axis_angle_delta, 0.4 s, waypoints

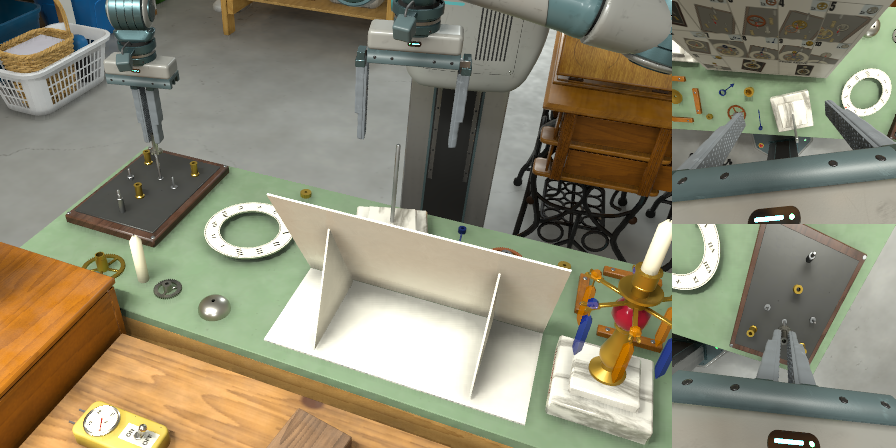R 312 -619 129, 0 0 -100, 0 -100 0, 11. L 513 -99 302, 0 0 -100, 0 -100 0, 128. Base. Camera 1381 -69 788, -78 -12 -61, -17 99 1

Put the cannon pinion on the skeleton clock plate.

right position: 0.1 0.0 -1.2; gripper: 0.0
left position: 0.0 0.0 0.0
base: 0.0 0.0 0.0
